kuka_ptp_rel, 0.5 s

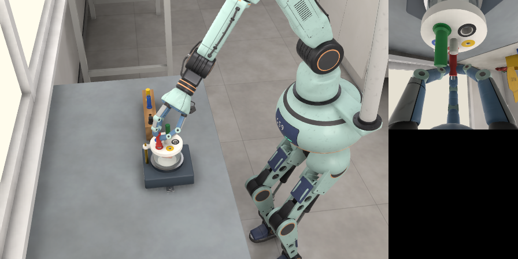R joints 6 20 122 -58 -26 -24, 557 31 183, 69 29 -67, -3 92 38, 13, tips 0 -15 146, 13 7 146, -11 7 145. Torso joints 273. Base. Camera 866 1035 1109, -30 -69 -66, -92 39 0

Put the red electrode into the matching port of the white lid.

PTP_REL {A1 -0.02, A2 0.92, A3 0.20, A4 1.86, A5 -0.61, A6 -2.07}
GRIP(0.6)
SET_thumb({thumb_x 1.0, thumb_y 0.8, thumb_z 0.0})
SET_index({index_x 0.3, index_y -1.1, index_z 0.2})
SET_middle({middle_x -1.0, middle_y 0.0, middle_z 1.0})
